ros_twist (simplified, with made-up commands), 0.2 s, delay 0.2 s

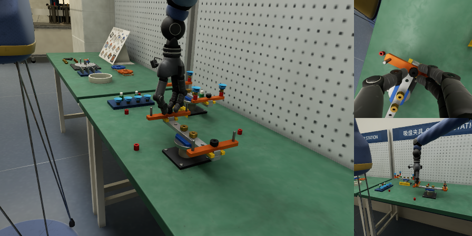R 561 -282 131, 1 0 -100, 92 39 1, 22, tips 0 -24 176, 15 21 178, -15 20 177. Base. Camera 152 -1046 446, 46 80 -38, 88 -48 6

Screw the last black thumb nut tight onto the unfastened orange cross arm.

twist: {linear: {x: 0.004, y: -0.003, z: -0.002}, angular: {x: -0.04, y: 0.00, z: 1.79}}
gripper: {position: 0.025}
thumb: {thumb_x: 0.000, thumb_y: 0.000, thumb_z: 0.000}
index: {index_x: 0.000, index_y: 0.000, index_z: 0.000}
middle: {middle_x: 0.000, middle_y: 0.000, middle_z: 0.000}
cmd_vel: {linear: {x: 0.000, y: 0.000}, angular: {z: 0.00}}
